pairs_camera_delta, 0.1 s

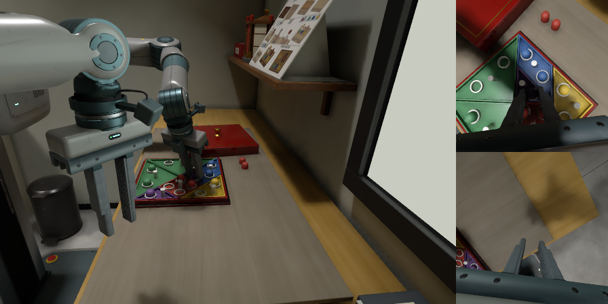R -180 111 422, -4 92 40, -55 31 -77, 31. L -106 66 829, 13 74 66, 88 23 -42, 31. Base. Camera 1247, 4 -92 -40

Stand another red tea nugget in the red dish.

R: position x=+0 y=+0 z=+0 | L: position x=+0 y=-9 z=-4 rotation rx=-0.1 ry=+0.0 rz=-0.1 grip=+8 | base forward=+0 left=+0 turn_left=+0.0
